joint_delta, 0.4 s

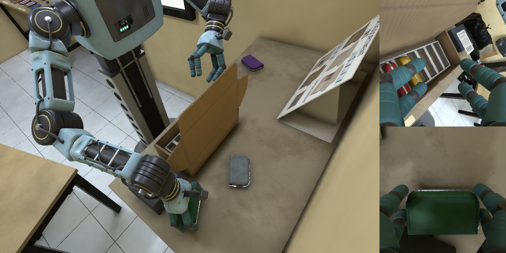R joints 41 41 -41 73 58 -76 77, 579 -311 50, 21 13 -97, 48 -88 -2, 84, tips 19 -52 133, 19 48 134, -19 56 132, -19 -57 132. L joints 17 36 -29 133 64 -69 122, 399 11 226, 25 -77 -59, -48 -62 61, 43, tips 19 30 131, 19 -30 131, -19 -30 131, -19 30 131. Torso joints 721. Base. Camera 770 -396 659, -49 39 -78, 75 64 -16

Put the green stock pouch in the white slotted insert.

R470601643529697455409499t500500499i500500500m500492502r500508502 L613287347374339471643501t500500500i500500500m500500500r500501500 B500500500
